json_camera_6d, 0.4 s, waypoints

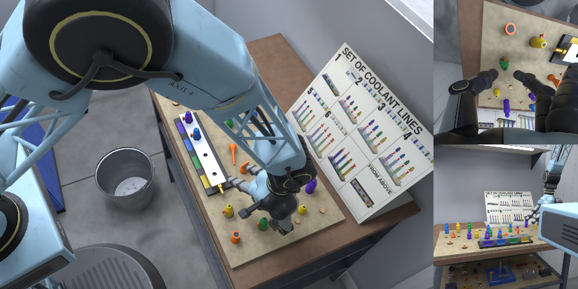R 128 175 915, -4 51 86, -53 -74 42, 31, tips 0 -28 175, 30 123 159, 0 26 178, -30 125 157. Base. Camera 957, 0 -56 -83
{"arm": {"position": [0.128, 0.175, 0.915], "rotation": [-0.846, 0.439, -0.301, -0.531, -0.736, 0.419], "gripper": 0.031, "thumb": [0.000, -0.028, 0.175], "index": [0.030, 0.123, 0.159], "middle": [0.000, 0.026, 0.178], "ring": [-0.030, 0.125, 0.157]}, "base": [0.000, 0.000, 0.000]}

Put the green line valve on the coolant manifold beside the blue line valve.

{"arm": {"position": [0.126, 0.198, 0.944], "rotation": [-0.839, 0.449, -0.307, -0.542, -0.730, 0.416], "gripper": 0.032, "thumb": [0.000, -0.028, 0.175], "index": [0.030, 0.125, 0.156], "middle": [0.000, 0.027, 0.177], "ring": [-0.030, 0.125, 0.156]}, "base": [0.000, 0.000, 0.000]}
